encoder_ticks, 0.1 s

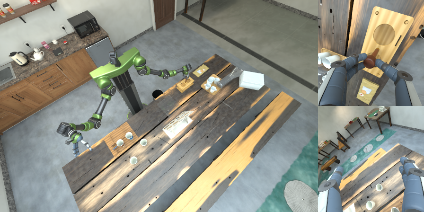R joints 58 71 87 78 -95 107, 578 -657 825, 84 -20 -51, -42 -83 -37, 126, tips 0 -75 146, 12 74 147, -12 74 147. L joints 71 46 48 -21 -106 -61, 282 823 209, 27 7 -96, -93 -23 -28, 18, tips 0 17 144, 12 -17 146, -12 -19 147. Torso joints 731. Base. Camera 1106 -255 1850, -39 25 -89, 63 77 -6
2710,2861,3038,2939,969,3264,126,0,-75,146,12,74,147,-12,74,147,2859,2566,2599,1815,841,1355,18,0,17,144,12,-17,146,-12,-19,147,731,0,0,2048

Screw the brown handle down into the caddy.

2709,2862,3038,2938,969,3265,126,0,-75,146,12,74,147,-12,74,147,2859,2562,2600,1780,999,979,3,0,-1,136,12,-2,140,-12,0,139,731,0,0,2048
